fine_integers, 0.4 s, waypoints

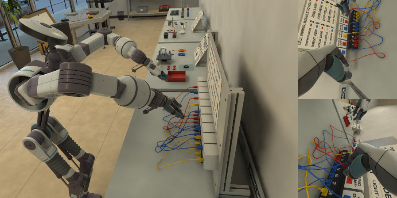R 813 -39 1054, 64 2 -77, 4 100 6, 0, tips 20 44 153, 24 73 155, 9 55 79. L 688 370 1079, 48 42 -77, -70 71 -5, 9, tips 21 -37 153, 23 -79 155, 9 -54 93. Base. Camera 837 -1181 1830, -15 85 -50, 99 14 -6
81306,-3931,105447,756,24433,582,0,2038,4386,15328,2397,7262,15513,892,5537,7868,68802,37041,107919,-9594,22684,2800,936,2121,-3691,15334,2326,-7895,15463,860,-5439,9283,0,0,0

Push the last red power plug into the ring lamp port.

86974,-4413,104147,282,24451,763,0,2366,6640,14543,2797,4965,14638,892,5536,7856,68811,37093,107915,-9440,22781,2696,913,2056,-3675,15357,2298,-7962,15537,832,-5443,9230,4,16,1
